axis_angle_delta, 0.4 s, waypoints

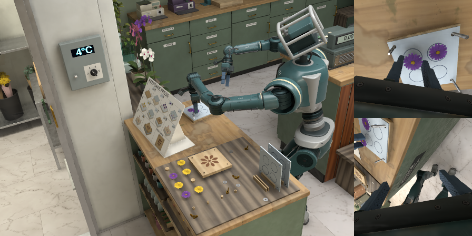R 526 -93 970, -16 55 -82, 19 -80 -57, 110. L 575 187 917, -1 0 -100, 63 -78 -1, 39. Base. Camera -448 1700 2034, 52 -67 -54, -82 -57 -9

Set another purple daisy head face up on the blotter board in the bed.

right position: 0.0 0.0 0.0
left position: 0.0 0.1 -2.2; rotation: -0.36 -0.89 -0.28 0.7; gripper: 5.4
base: 0.0 0.0 0.0
